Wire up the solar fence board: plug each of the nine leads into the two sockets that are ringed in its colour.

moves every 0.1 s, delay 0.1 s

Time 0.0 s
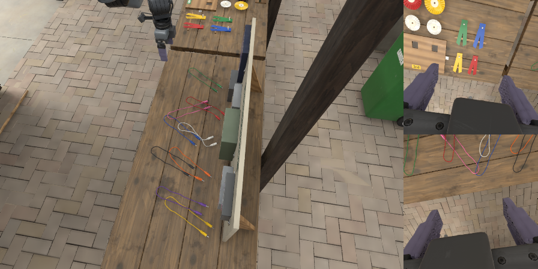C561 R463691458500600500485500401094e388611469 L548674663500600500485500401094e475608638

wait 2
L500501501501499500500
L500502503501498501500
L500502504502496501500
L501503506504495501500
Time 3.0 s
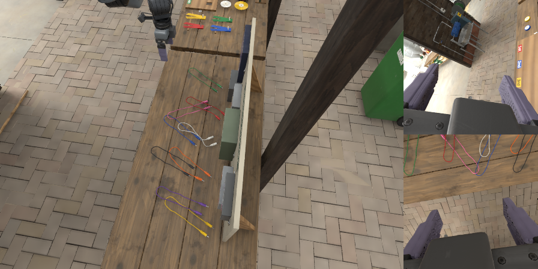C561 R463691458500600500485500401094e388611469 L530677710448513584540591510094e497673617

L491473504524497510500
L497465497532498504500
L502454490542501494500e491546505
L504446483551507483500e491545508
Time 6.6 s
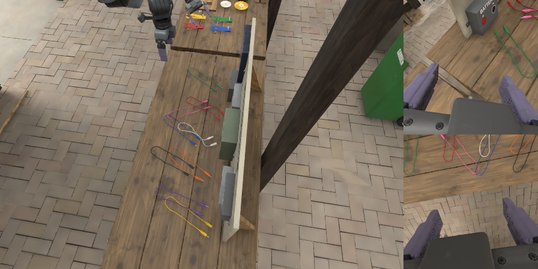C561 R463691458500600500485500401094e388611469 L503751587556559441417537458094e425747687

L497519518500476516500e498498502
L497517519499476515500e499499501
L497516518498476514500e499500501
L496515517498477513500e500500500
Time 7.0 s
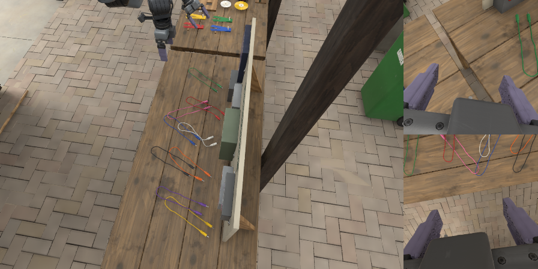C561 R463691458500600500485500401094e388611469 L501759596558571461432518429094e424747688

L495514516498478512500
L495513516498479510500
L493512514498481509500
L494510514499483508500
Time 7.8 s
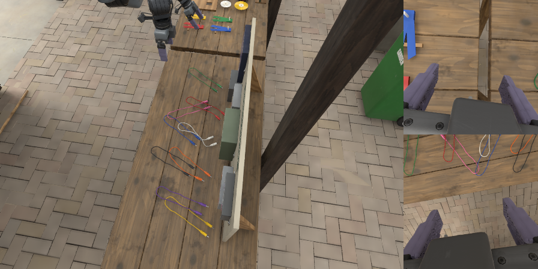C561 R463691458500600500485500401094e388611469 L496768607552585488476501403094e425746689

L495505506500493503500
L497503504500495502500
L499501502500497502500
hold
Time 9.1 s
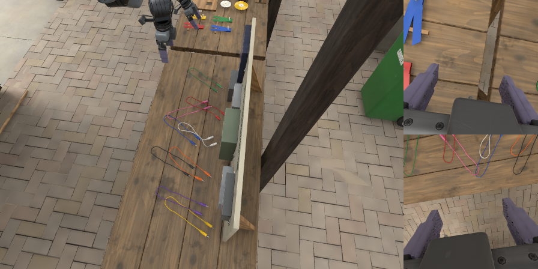C561 R464694457501600500488500401094e389613467 L494770609549587492484500401094e423747688

R509522496500494497500e502516486
R511527496500493496500e503521483
R513532498500492495500e502524481
R515535500500491494500e502526481
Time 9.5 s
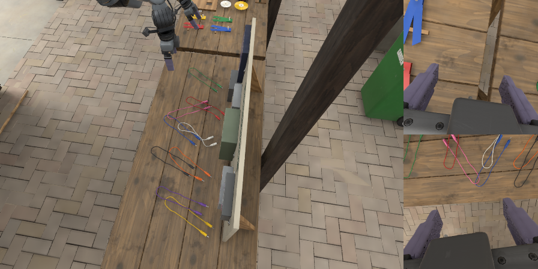C561 R469706456507600501499501400094e390621460 L494770609549587492484500401094e423747688

R518539503500490492500e503530480
R519542506499490491500e503534480
R520544509499491491500e503538480
R521545514500491490500e503542481
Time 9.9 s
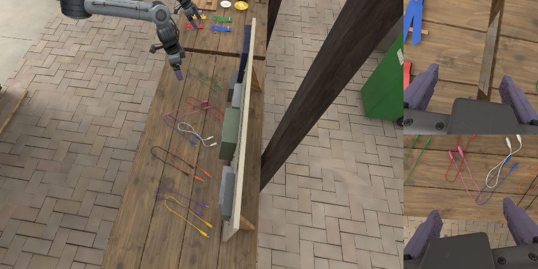C561 R477725458519598502514500401094e392636451 L494770609549587492484500401094e423747688

R522545519500492489500e503545483
R523545524500493488500e504547486
R523544528501494487500e503551489
R523541532501495487500e503554492
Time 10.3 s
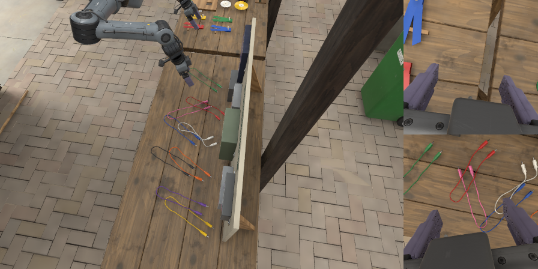C561 R487745468536593506524497403094e394658445 L494770609549587492484500401094e423747688

R521538537500497487500 Le504497503
R519534540500499487500
R518530542501501488500e502555504
R514526543501503489500e502553508
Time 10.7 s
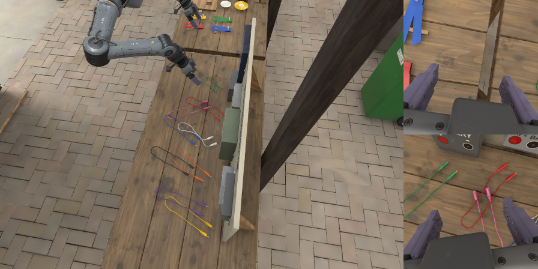C561 R496762488554584508525493403094e395684445 L494770609549587492484500401094e424747689

R511520543500505490500
R507518543501506492500
R505515542501507493500
R501511540501508495500e498549524
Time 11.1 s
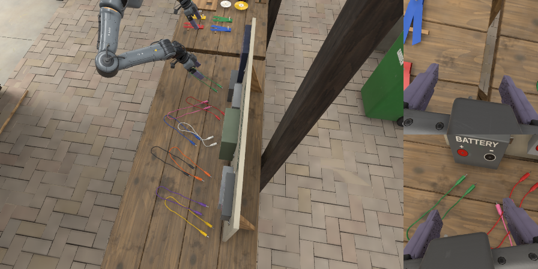C561 R499769507564577503514491401094e396706452 L494770609549587492484500401094e424747688

R497508539501508498500e498548527
R495506537502508499500e498543529
R493504535502509501500e498539530
R490503533502509502500e499535531 Le501499500
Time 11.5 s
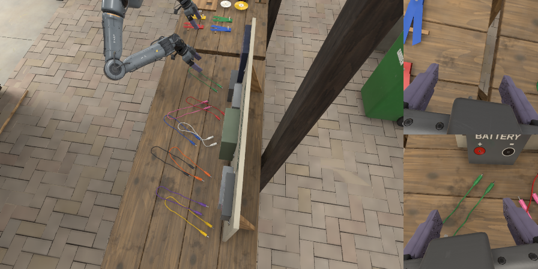C561 R496771523564577496501494400094e395726464 L494770609549587492484500401094e424747688

R489501531502508503500e499530530
R488500528502507504500e499526530
R487499526502506505500e499522529
R487499523502505505500 Le500500500
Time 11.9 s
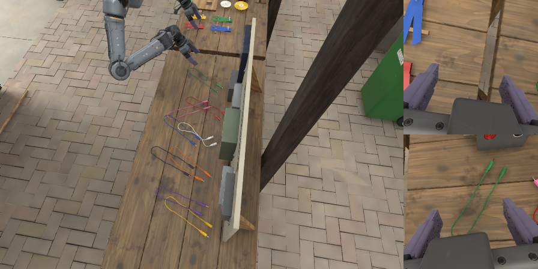C561 R490771535558581492491497400094e394739478 L494770609549587492484500401094e424747689

R488498520502504505500
R490497517502504505500
R490498516502503505500e498511520
R492498512502502504500e499507513 Le500500500
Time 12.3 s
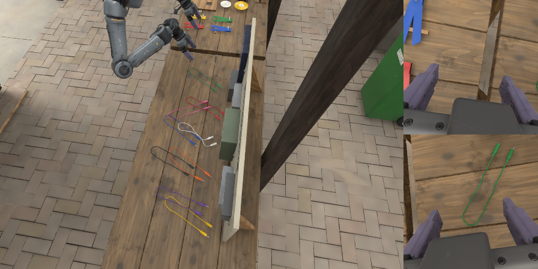C561 R486770543551585492486499401094e393745488 L494770609549587492484500401094e424747689

R494498508501502503500e499505510
R495499506e500504507 Le500500499
Re500502503
Re499501501
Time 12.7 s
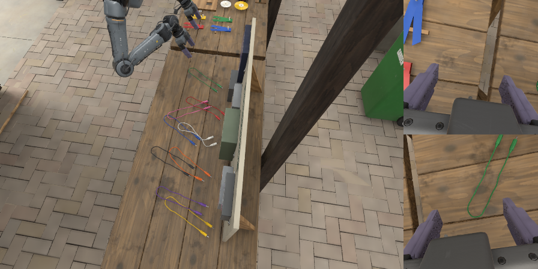C561 R484770545550586492485500401094e393747491 L494770609549587492484500401094e424747689

R500500500501500500500e499500500 Le500500500
R500500500e499500500
hold
B500498500
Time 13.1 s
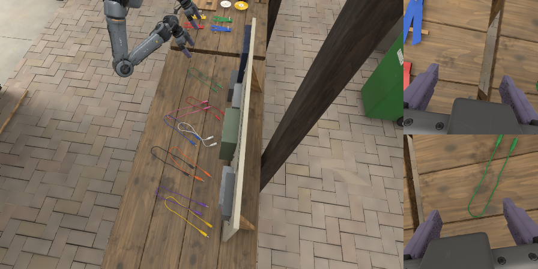C561 R484770545550587493484500401094e393747491 L494770609549587492484500401094e424747689

B501491500
B502481500
B504471500
B505462500
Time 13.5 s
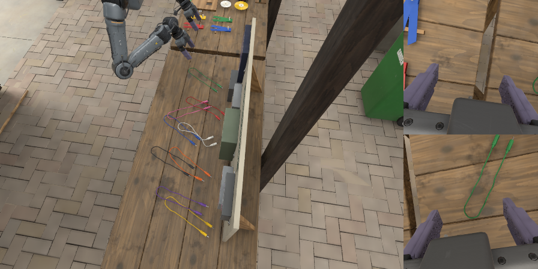C561 R484770538550586492484500401094e393747483 L494770602549587492484500401094e424747681

B506453501
B507446501
B507441501
B508438500
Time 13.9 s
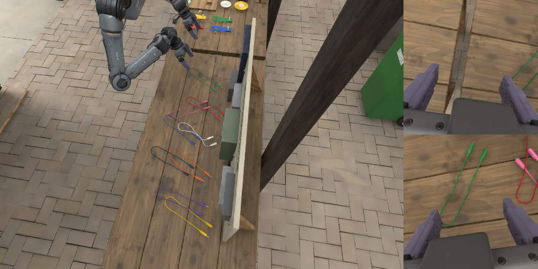C561 R484770514550586492485500401094e392747460 L493770578549587492484500401094e423747658

B508435500
B508435501
B508436501
B508439501
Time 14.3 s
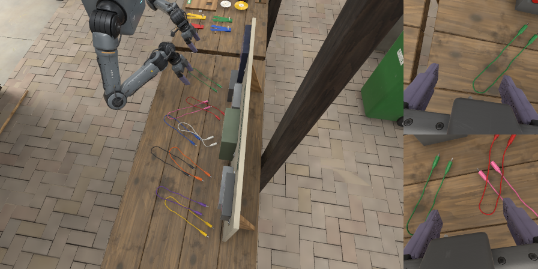C561 R483770481550586493485500401094e392747430 L492770546549587492485500401094e422747629

B507443500
B506449500
B506456500
B504464501
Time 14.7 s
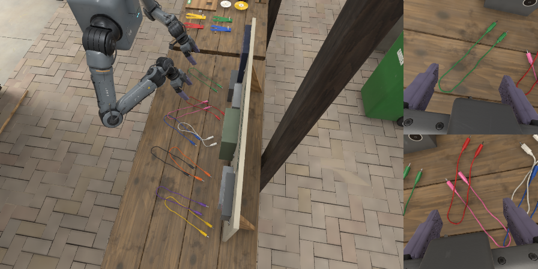C561 R482770461550587493485500401094e391747407 L492770526549587492485500401094e421747605

B502474501
B500484500
hold
hold
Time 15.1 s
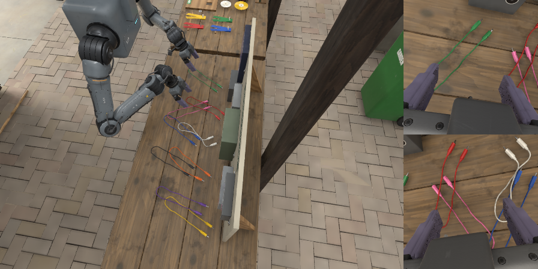C561 R481770454550587493485500401094e390747399 L491770518549587492485500401094e420747597

L501500502
hold
hold
hold
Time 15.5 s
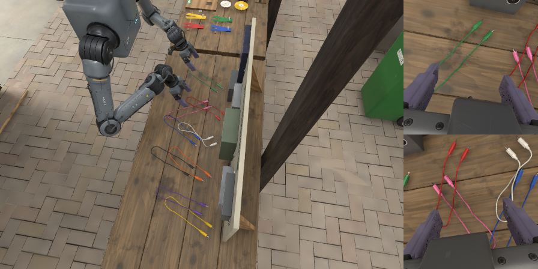C561 R481770454550586493485500401094e390747400 L491770518549587492485500401094e420747597

hold
R507507492500505500460 L509507486500505499460
R515514482500511500460 L518514471499510499460
R521517475500514500460 L525517461499512498460
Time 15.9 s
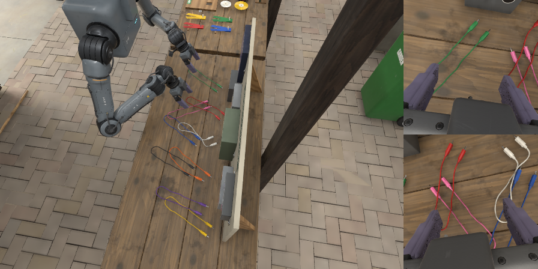C561 R485773450549587489477500403094e393746398 L495773512549586488477500403094e423748593

R521520474500515500500 L526519459499513498500
R521522475500516500460 L526519459499514498460
R521521473500517500460 L525520457498514498460
R521520473500517500465 L526520457498515498460
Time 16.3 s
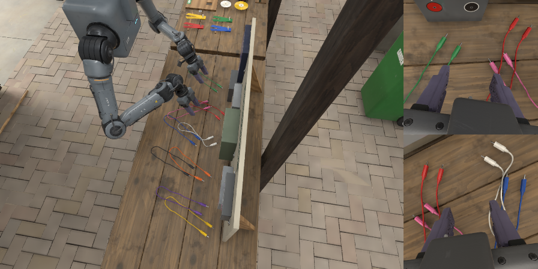C561 R494782439544587477454500411041e400745395 L507782494548585477458500409049e434751582

R522521474500516500500 L526520458498515498472
R521521474500516500500 L525520458498514498500
R520520475500516500500 L525520458499514498500
R517517480500513500500 L526519457499515498500
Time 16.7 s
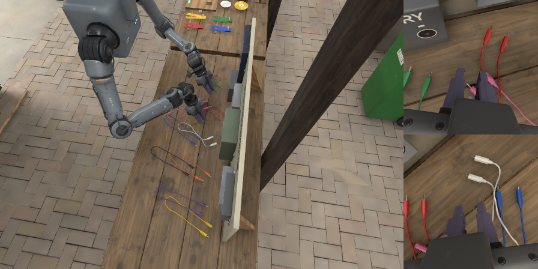C561 R504792427537587467433500426021e408744396 L518791475544583466439500421021e445750569

R512512485500509500500 L526518459498514498500e530489471
R506506492500505500500 L526514469498510498500
L525509481499506499500
L515504491
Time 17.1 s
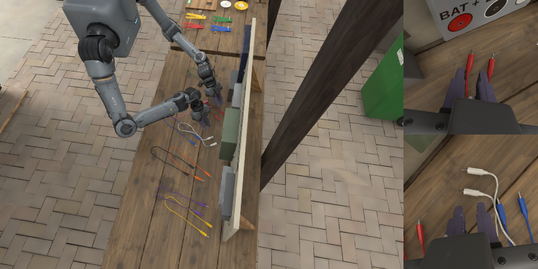C561 R507795423534587463426500432021e411744397 L530797461540581458428500431021e457745557

R500500500 L504500497500501500500
hold
hold
hold
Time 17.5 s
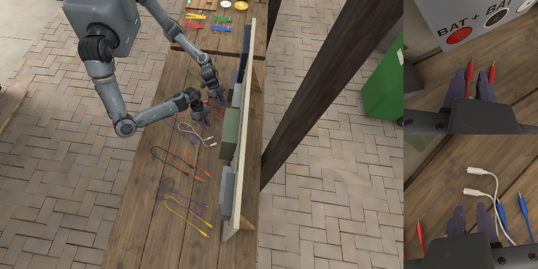C561 R507795423534587463427500432021e411744397 L531797460540581457427500432021e458745556

hold
L505514494501501501500
L508526489502502502500
L507526489
L504523495501500500500
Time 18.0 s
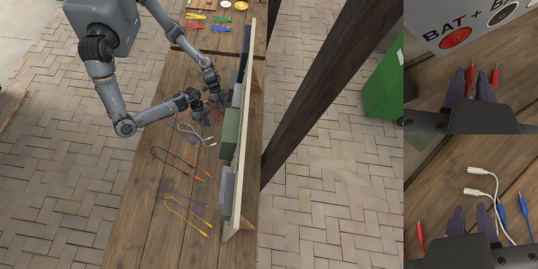C561 R507795423534587463427500432021e411744397 L534807457538583458426500433021e460743550

L501517500501500500500
L500510500
hold
hold
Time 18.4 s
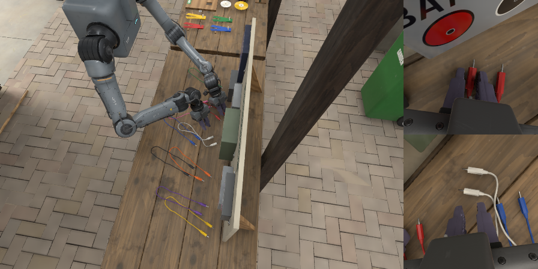C561 R507795423534587463427500432021e411744397 L534811457538583459426500433021e461742548

L500500500500500500480
hold
hold
hold
hold
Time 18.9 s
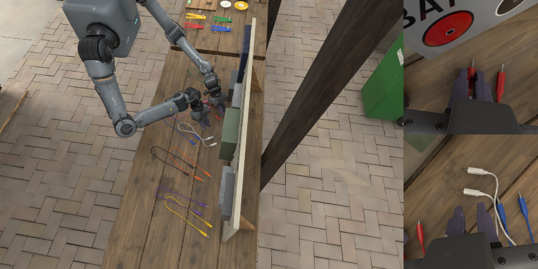C561 R507795423534587463427500432021e411744397 L534811457538583459426500433012e461742548

hold
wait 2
L495488502
R501500502 L489476506
R506501513 L482478517
